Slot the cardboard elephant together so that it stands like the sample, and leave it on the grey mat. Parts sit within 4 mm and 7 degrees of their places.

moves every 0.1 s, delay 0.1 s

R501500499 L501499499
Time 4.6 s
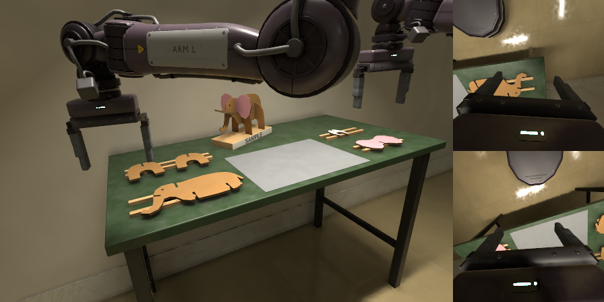C521 R592537407500600500401500484110e641502333 L441548364500600500401500484110e519502321

R501502499 L501501499
R501508499e499509501 L501507499e499508500
R501516499e499518501 L501516499e499517500
R501522499e499522500 L501522499e500522501
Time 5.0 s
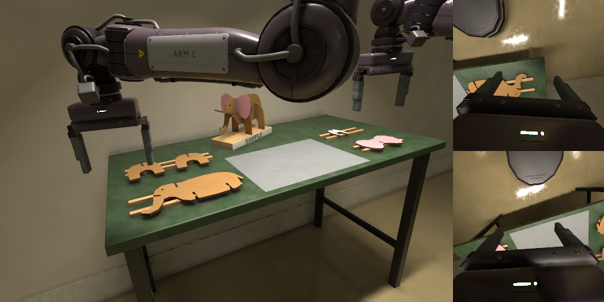C521 R592541407500600500401500484110e641505333 L441552364500600500401500484110e519505322

R501526499e500521500 L501525500e501521501
R501523499e500520500 L501523499e500520501
R501520499e500520501 L501520499e500520500
R501518499e499520501 L501518499e499520500
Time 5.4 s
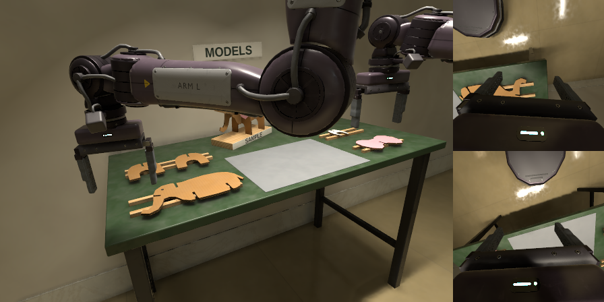C521 R591551407500600500401500484110e641514333 L440563364500600500401500484110e520514322

R501519499e499520501 L502518499e499520500
R501519499e499520501 L501518499e499520500
R501515500e499520502 L501514499e499520500
R501507500e499515502 L501507499e498515499
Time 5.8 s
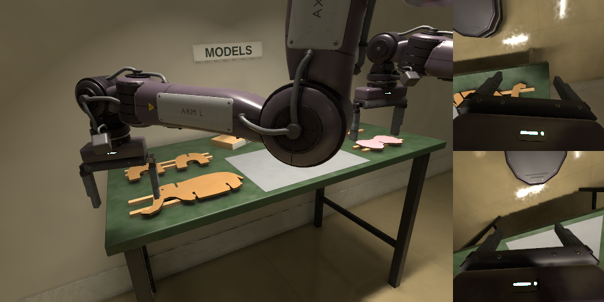C521 R592560407500600500401500484110e641523333 L441571364500600500401500484110e520523322

R501501499
hold
hold
hold
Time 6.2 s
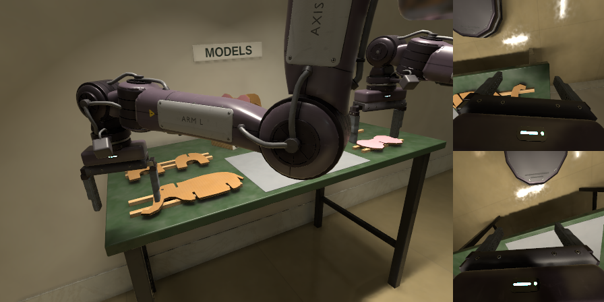C521 R591560407500600500401500484110e641525333 L441571364500600500401500484110e519525321

hold
B504500505
B514499516
B527497531
B538496542
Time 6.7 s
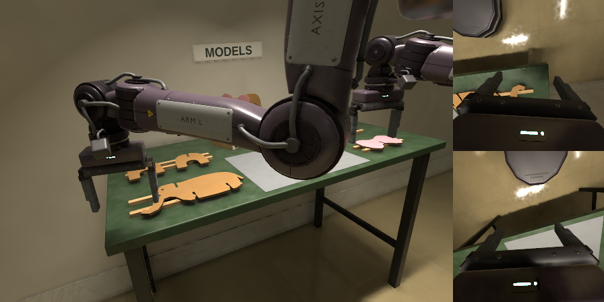C521 R588559410500600501402500480110e640525342 L439571362500600500402500480110e518525324

B545497549
B547497552
B544497550
B538497543
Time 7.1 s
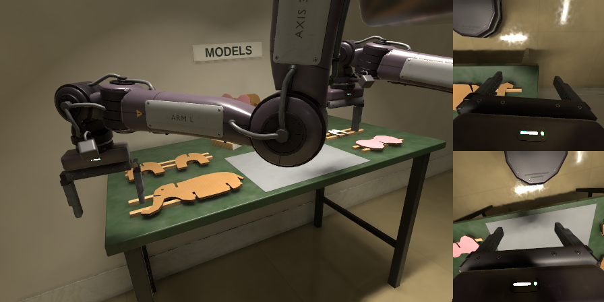C521 R571560431500600500406500466110e632525370 L430571361500600500406500466110e515525334

B529498533
B516499520
hold
hold
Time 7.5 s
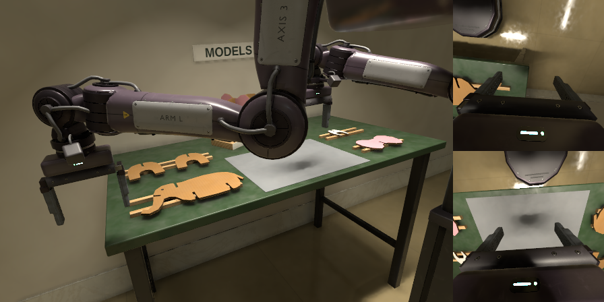C521 R559560439500600500409500458110e628525381 L425571358500600500409500458110e514525337

hold
hold
hold
hold
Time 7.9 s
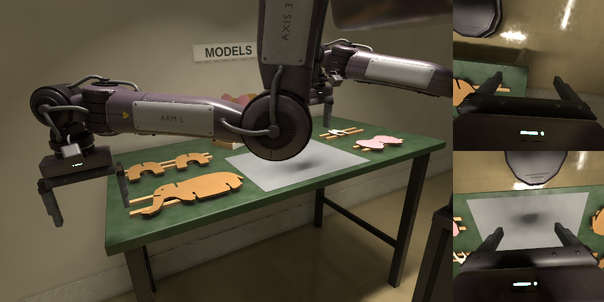C521 R560560438500600500409500458110e628525381 L426571357500600500409500458110e513525337

hold
hold
hold
hold
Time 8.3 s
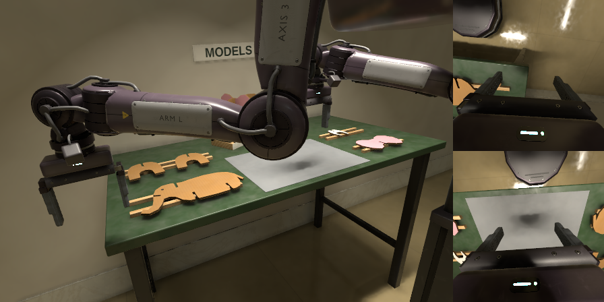C521 R560560438500600500409500458110e628525381 L426571357500600500409500458110e513525337

R494501499503497502460 L504498506500505500487
R485502499506493503460 L507497513500511500500
R476504499510488506460 L511496521500518500500
R469505499514483508500 L516496529500524500500
